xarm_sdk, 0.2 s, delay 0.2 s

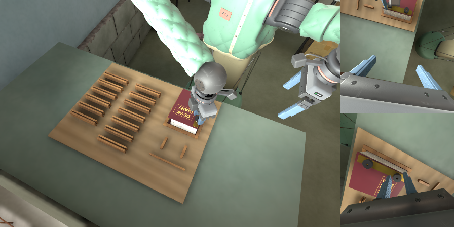R 723 149 928, 0 0 -100, 63 78 0, 32. L 605 357 1075, 5 -24 -97, -98 -19 0, 110. Base. Camera 1087 260 1530, -45 -29 -85, -57 82 2
right.set_servo_cartesian([722.6, 149.2, 928.0, -179.9, 0.1, 141.0])
right.set_gripper_position(244)
left.set_servo_cartesian([604.6, 356.5, 1074.7, -179.9, -14.0, -79.3])
left.set_gripper_position(850)
base.move(0.0, 0.0, 0.0)

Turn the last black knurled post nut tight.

right.set_servo_cartesian([722.8, 148.4, 926.9, -179.9, 0.1, 191.9])
left.set_servo_cartesian([605.1, 356.4, 1074.1, -179.9, -14.1, -79.3])
base.move(-0.1, 0.0, 0.0)
